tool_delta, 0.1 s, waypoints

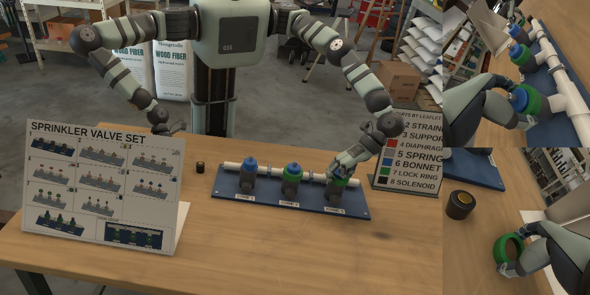R -134 690 792, 0 100 1, 34 1 -94, 54, tips 12 7 105, 20 73 105, 5 73 105, -9 35 50. L 381 608 718, -1 100 0, 96 1 28, 56, tips 16 -4 105, 20 -73 106, 6 -72 106, -8 -35 48. Base. Camera 707, 3 58 81, 100 -4 0

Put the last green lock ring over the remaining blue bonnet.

R500500500500500500484t501508500i499497500m499497500r500500499 L499501501500500477501t499501500i500499500m500499500r500500500 B500500500
